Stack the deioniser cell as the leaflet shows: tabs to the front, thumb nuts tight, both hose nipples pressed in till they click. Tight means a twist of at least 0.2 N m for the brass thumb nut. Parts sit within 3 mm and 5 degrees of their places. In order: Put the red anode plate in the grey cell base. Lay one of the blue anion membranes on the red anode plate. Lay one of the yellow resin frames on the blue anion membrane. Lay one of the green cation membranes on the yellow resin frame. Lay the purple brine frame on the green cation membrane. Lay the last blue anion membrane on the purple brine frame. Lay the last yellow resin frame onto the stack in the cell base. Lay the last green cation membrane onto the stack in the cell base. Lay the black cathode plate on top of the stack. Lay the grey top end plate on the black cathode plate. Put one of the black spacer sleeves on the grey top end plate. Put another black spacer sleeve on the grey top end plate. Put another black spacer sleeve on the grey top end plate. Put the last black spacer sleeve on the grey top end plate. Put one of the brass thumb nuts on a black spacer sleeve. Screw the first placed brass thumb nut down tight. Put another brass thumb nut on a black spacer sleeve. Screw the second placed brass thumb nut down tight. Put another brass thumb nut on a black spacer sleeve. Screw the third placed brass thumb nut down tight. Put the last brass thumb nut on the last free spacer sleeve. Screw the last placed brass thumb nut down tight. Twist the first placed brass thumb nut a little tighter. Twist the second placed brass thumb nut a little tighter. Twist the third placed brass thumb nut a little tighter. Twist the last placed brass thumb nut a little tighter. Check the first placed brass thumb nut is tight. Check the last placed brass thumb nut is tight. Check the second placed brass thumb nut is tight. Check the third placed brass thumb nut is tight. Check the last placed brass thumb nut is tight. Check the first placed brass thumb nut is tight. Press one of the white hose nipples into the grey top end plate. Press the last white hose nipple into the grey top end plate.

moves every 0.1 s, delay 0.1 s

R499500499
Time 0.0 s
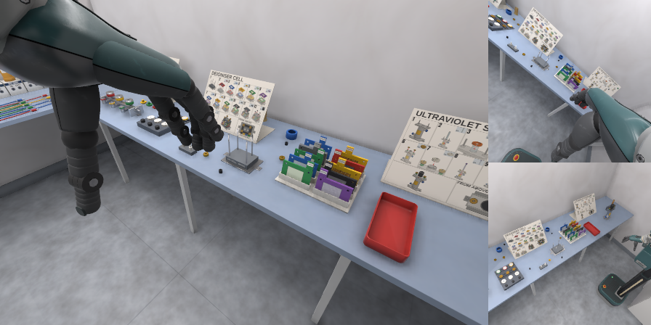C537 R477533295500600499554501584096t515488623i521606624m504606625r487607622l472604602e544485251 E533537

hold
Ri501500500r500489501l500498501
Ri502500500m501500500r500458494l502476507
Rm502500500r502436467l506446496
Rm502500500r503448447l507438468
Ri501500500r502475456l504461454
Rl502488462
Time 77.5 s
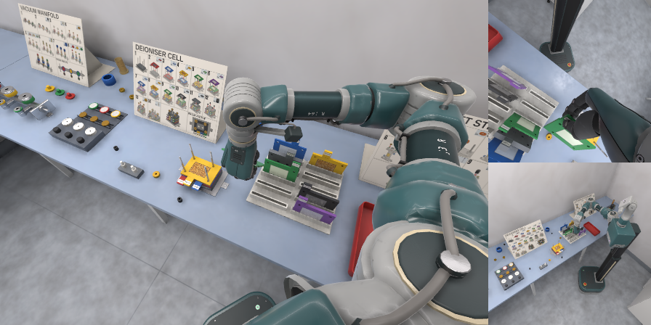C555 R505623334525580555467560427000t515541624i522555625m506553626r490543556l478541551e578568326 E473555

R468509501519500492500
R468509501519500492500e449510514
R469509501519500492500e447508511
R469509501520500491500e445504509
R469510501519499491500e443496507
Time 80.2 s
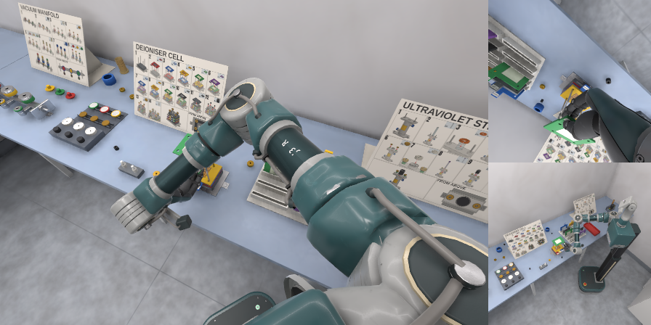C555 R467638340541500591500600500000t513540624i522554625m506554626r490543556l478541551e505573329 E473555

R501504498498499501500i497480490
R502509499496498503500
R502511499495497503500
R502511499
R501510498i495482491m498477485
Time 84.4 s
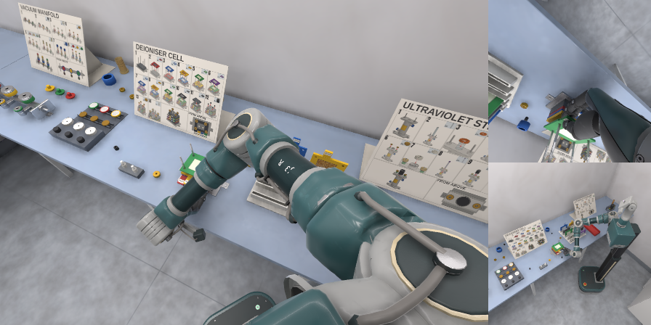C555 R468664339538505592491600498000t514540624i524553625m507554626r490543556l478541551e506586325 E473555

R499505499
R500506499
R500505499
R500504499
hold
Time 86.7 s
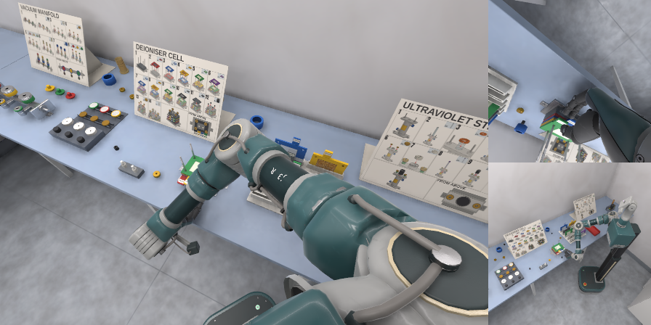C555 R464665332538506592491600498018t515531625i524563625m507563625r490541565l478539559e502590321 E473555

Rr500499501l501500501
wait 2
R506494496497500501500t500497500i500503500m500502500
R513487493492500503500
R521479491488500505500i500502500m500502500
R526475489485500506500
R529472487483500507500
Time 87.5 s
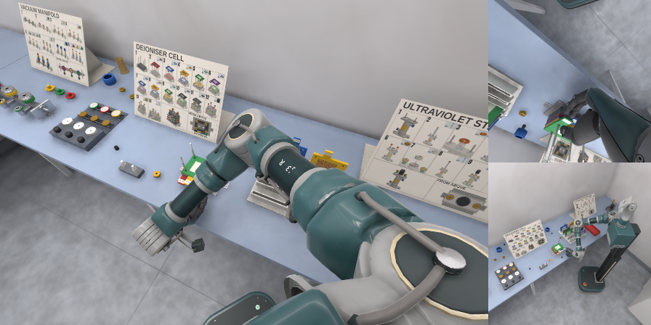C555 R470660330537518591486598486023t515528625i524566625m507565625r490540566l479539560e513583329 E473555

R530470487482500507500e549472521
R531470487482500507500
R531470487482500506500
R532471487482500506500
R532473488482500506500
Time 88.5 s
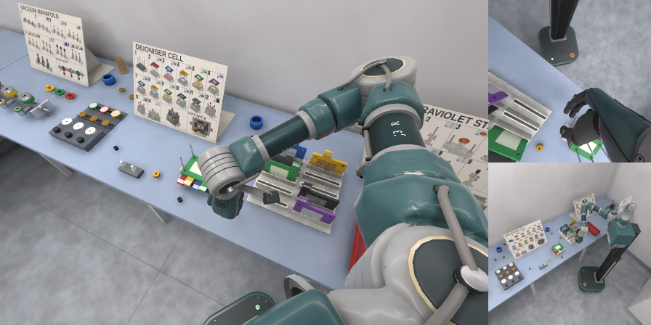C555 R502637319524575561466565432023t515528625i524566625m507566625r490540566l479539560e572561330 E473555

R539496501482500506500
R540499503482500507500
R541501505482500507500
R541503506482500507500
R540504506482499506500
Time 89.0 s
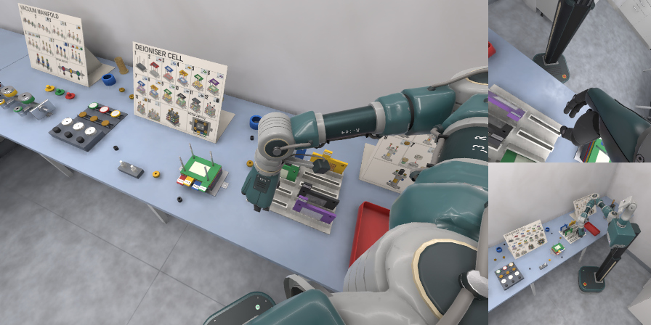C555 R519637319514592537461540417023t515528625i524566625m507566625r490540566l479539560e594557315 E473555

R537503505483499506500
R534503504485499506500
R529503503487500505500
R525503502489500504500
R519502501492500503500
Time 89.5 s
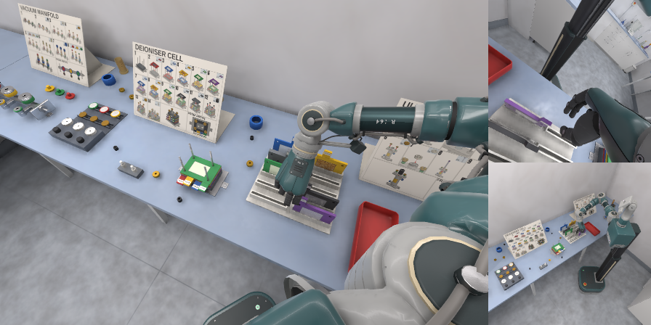C555 R537639322503600509458509410023t515528625i524566625m507566625r490540566l479539560e605556302 E473555

R514501501494500502500
R508500500496500501500
R505500500
R502500499499499500500
hold
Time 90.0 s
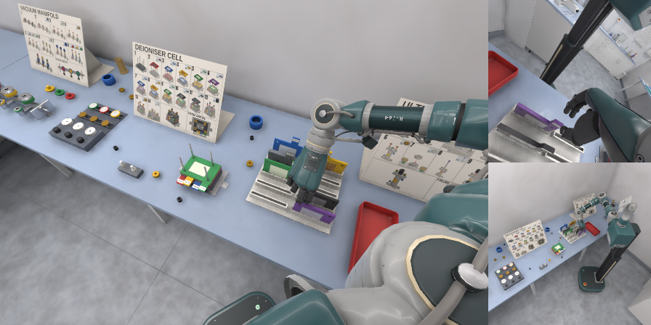C555 R543639322500600501458500409023t515528625i524566625m507566625r490540566l479539560e606556301 E473555

hold
hold
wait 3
R500509498500501499500
R500519497
R500522497
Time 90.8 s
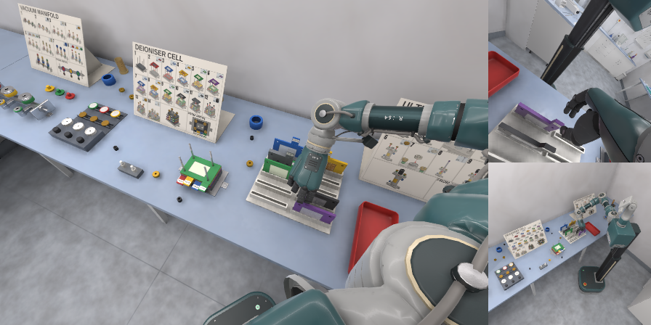C555 R543642322500600500458500409023t515528625i524566625m507566625r490540566l479539560e605557302 E473555

R500518498
R500515499
R499514499
R499509498
hold
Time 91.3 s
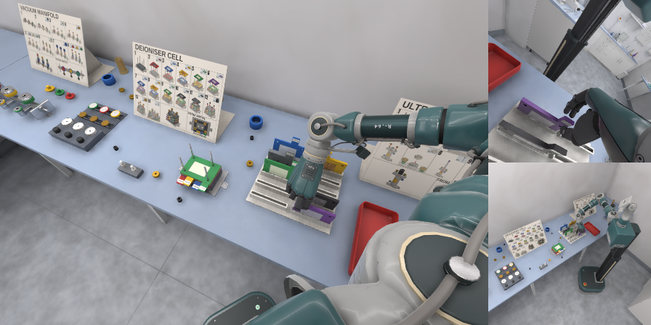C555 R543651322500600500458500409023t515528625i524566625m507566625r490540566l479539560e603558305 E473555

R500500498
hold
hold
Rt500507500i500495500m500495500
hold
Rt500507500i500495500m500494500
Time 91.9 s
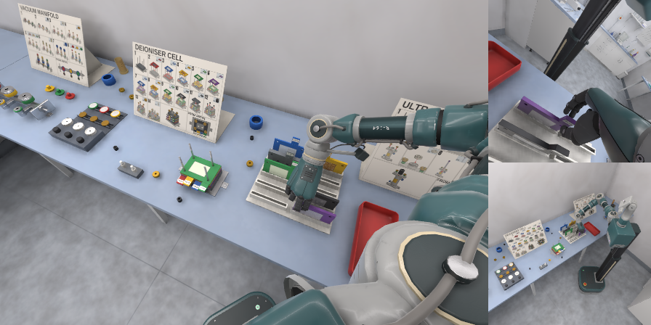C555 R543651322500600500458500409015t515532625i524562625m507562626r490540566l479539560e603558304 E473555

Rt500506500i500495500m500494500
Rt500506500i500495500m500494500
Rt500506500i500495500m500494500
Rt500501499i500495500m500499499
Rt501511497i499496499m499495498
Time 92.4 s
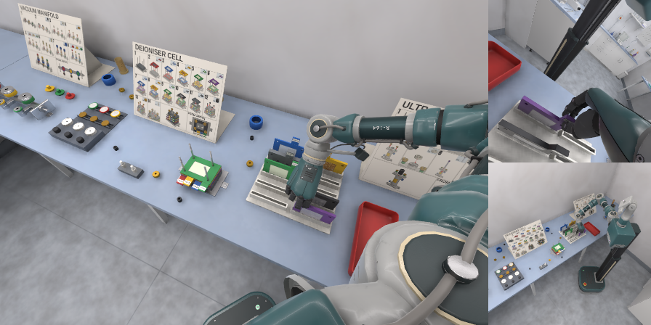C555 R543651322500600500458500409005t515536626i524556626m507557626r490540566l479539560e603558305 E473555

Rt503527489i497490496m499488494r500500498l500500498
Rt505540480i496484492m498482490r500500497
R499494499t506542476i496480490m498479488l501500497
R499484499t506542476r500500497
R499471499m496479488r500500497l501500497
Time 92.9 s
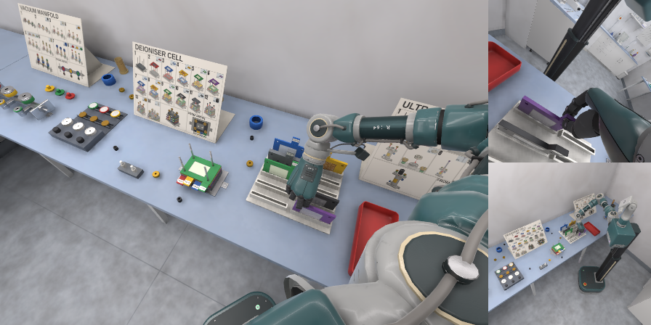C555 R543649322500600500458500409002t514540625i520556625m507556626r491540563l479539557e604558303 E473555

R499462499i499479490
R499455499r500500497l500500498
R499452499500499500500i499479490r499500497l500500498
R497451499501499500500i495481491l500500498
R493452500502500499500
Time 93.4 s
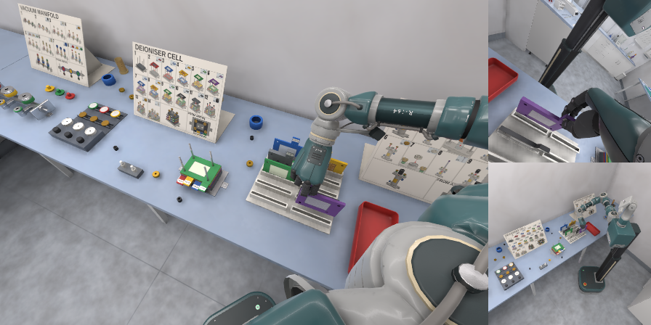C555 R543627322500600501459501409002t515539625i522556625m507556626r490540558l479539553e609554297 E473555

R482463502507500497500t505542476i497480490r500501498l500501498
R469480505512500494500i501478489m498482489
R458496508516500492500e481498529
R455503509517500492500t503542475i495481491m498481489r500502499l500501499e475497535
R455506508518500492500e471497537
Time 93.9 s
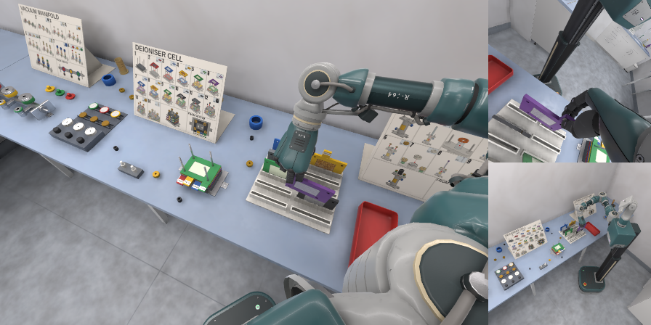C555 R528619326510597521460523411002t516539625i523556625m507555625r490541556l478541551e602554306 E473555

R456507507518500492500e466499537
R457507507518500492500t503541476i499478489r499501500l500501500e460498538
R456507508518500492500i500476488e455498538
R456507508518500492500
R456508508518500493500t502541476i496479490
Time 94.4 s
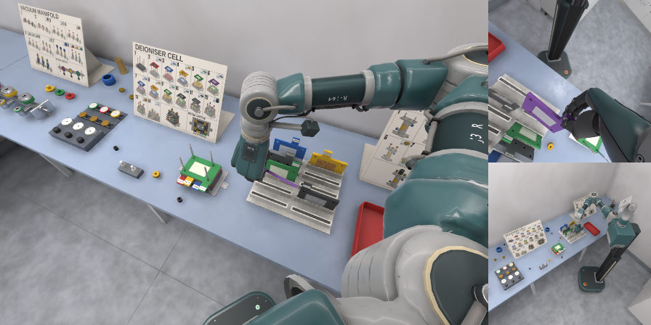C555 R508622332523584549466554423001t516540625i523557625m505555626r490543556l478542551e580552326 E473555

R457508508518500493500
R457508507518500492500
R457508507519500492500i492484493m499479488
R457508508519500492500t505538478i492489495m500476486
R457509508518499492500
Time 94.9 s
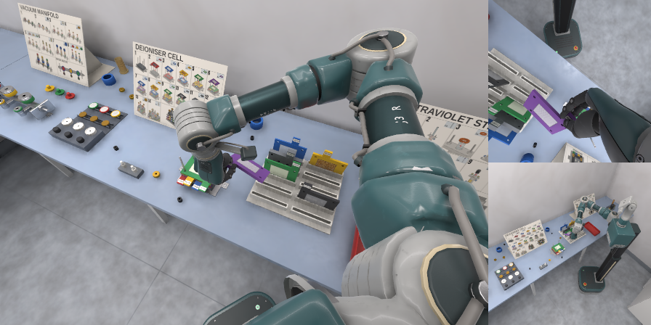C555 R487625337533561572475579445000t513543624i526555625m505557626r489543556l478542551e549554337 E473555

R457508509518499492500t506537479i494482491e433504503
R457509509518500492500t505536479i494478489m500477486
R458508509518500492500i494475488m500479487
R458509509518500492500
R458509510518499492500
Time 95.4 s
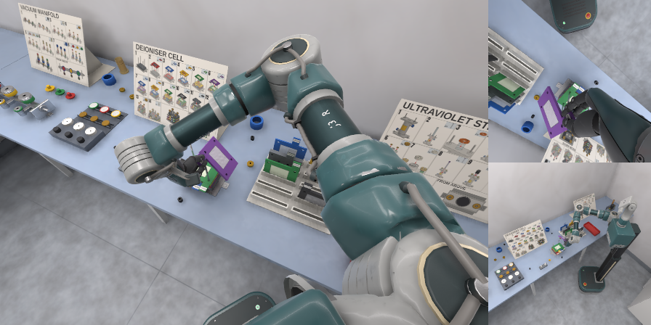C555 R466629343540531586487595472000t517543624i526558626m505555626r489543556l478542551e517558335 E473555

R460509509517499493500
R463508508516499493500
R468509507514500494500t501536479
R474511506511500495500
R482513504507499497500e478519484
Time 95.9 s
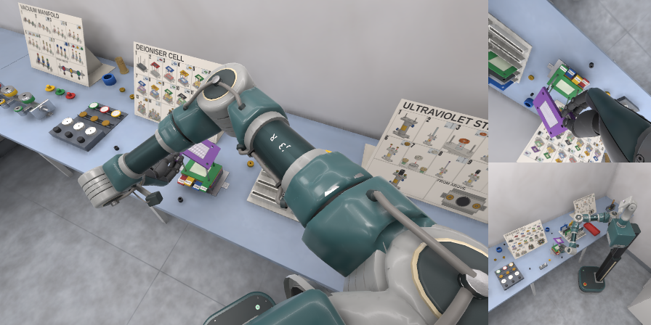C555 R449633348542504591498600497000t515543624i526557626m505556626r489543556l478542551e494566325 E473555

R492514501504499498500e493519491
R499512500i494479489m499477485e500518496
R501508499e503514498
R501504499t506532482i495482491m499476486e503509499
Rt506525488i497486494m499479488r500501499
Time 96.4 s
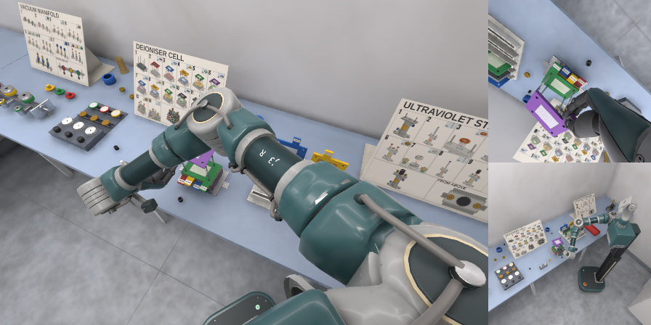C555 R447638348541500591500600500000t510543623i523554624m505558627r489543556l478542551e492573322 E473555

Ri498487494
Rt509526488i499488495m499480489
hold
hold
hold
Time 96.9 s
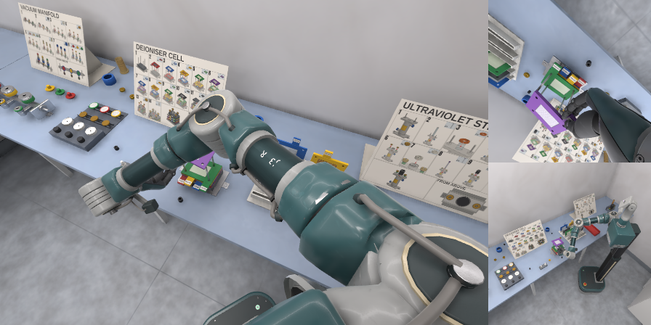C555 R447638349541500591500600500000t511542624i524553624m505558627r490543555l478542551e492573322 E473555

hold
R501501499497500497500t509527488m499479488e503505500
R502502498494499495500e505511500
R504502498493499493500e507513500
R504501498493499493500e503510499
R503502498493499493500
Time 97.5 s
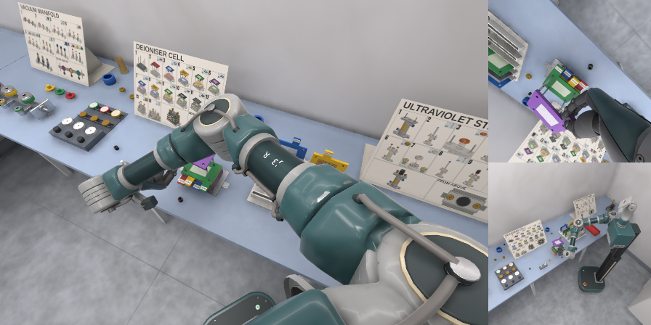C555 R448639348540504591507599492000t512541624i524553624m507557626r490543555l478542551e495577322 E473555

R502501498493499493500t509530485i496488494
Rt510534482i496486493m497478487
R501500499t510537479i495484492m497476485
Rt510538477i495483491m497475484
Rt509538478i493484492
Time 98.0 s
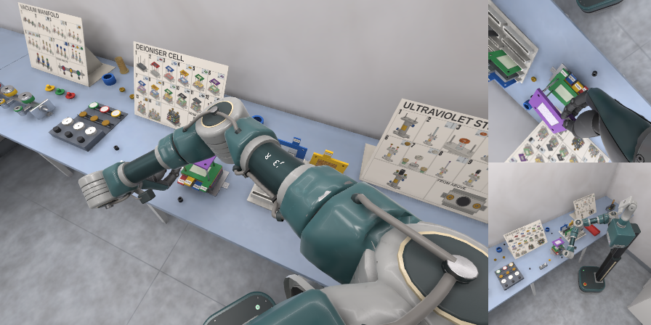C555 R449640348540508591514598485000t514543624i526548622m506558626r490543555l478542551e495577322 E473555

R500499498500500500500t508534480i495492496m498473483
R499499499i496490495
hold
Rt510533481i497489494m499473484
hold
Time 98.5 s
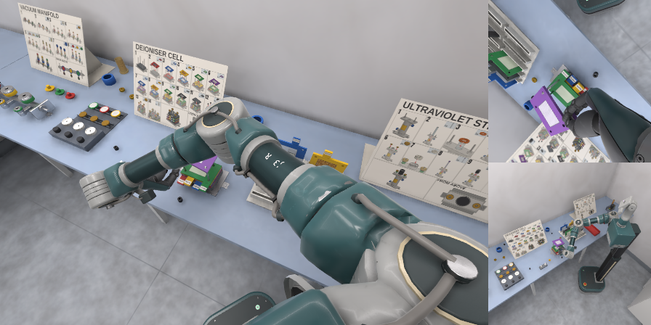C555 R449640348540509591515598484000t512546623i521548622m505560627r490543555l478542551e494578322 E473555

hold
R496499500498500497500t511532482i498488494m499470481e499504497
R496499500495499494500e497509495
R496500500494499492500e496513493
R496500500494499491500e496514491
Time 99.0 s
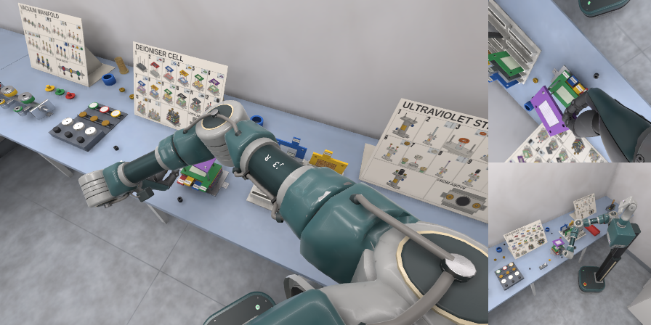C555 R449640348540511591520596480000t513546623i523548622m506560627r490543555l478542551e494580321 E473555

R496500500494499491500e494513490
R496501499494499491500e494511490
R497503499495499494500t509531483i497487493m498470481e493509492
R497507499497499496500
R497508499499500498500
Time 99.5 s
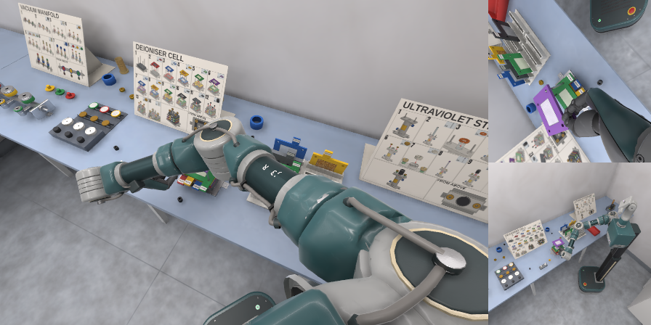C555 R448642349540514590533590471000t513546623i522548623m505560627r490543555l478542551e492586317 E473555

R497509498m499472483
R497507499
hold
Rm499471481
hold
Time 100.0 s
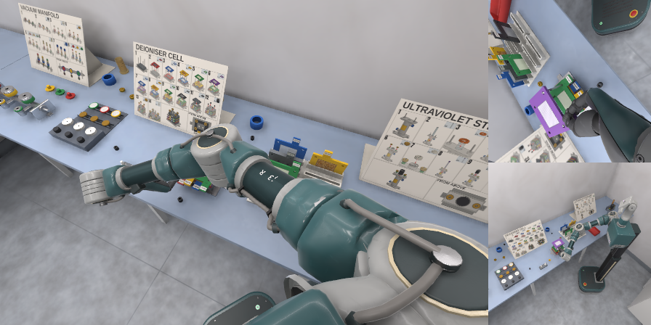C555 R448645349541514590535589471000t512546623i521547622m505560627r490543555l478542551e491587316 E473555

hold
R497500499499499501500
R498502499497499502500
R498503499496498502500
R498504499496498502500
R498504499t512530484i498488493m499470481
R497504499498500501500
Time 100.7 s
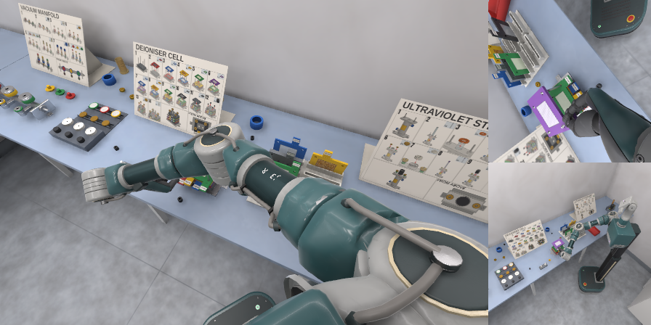C555 R448647349539519590534588467000t511546623i521547622m505560627r490543555l478542551e492587317 E473555

R498505499m499468478
R499505499i497490494
R500505498
R499505498
R499498499i498488494m499471481
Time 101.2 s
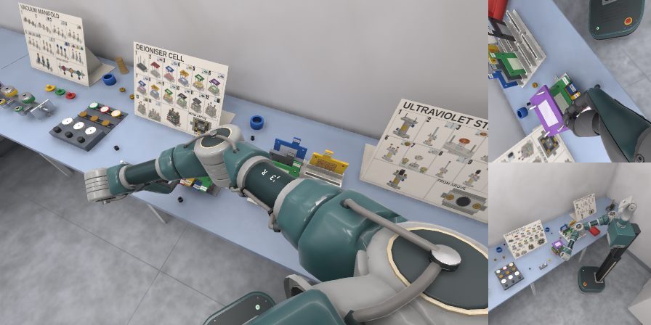C555 R448649349539521590533588465000t512545623i521547622m505559627r490543555l478542551e492588316 E473555

hold
hold
Rm499468478
hold
hold
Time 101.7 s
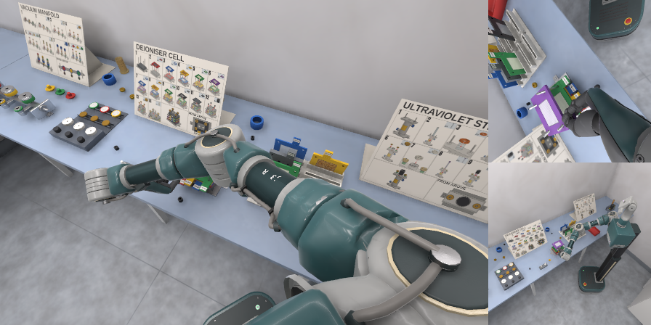C555 R448649349539521590533588465000t513545623i522547622m505559627r490543555l478542551e493588316 E473555

R499497499
R499495499
R499493499
R499493499
R499495499
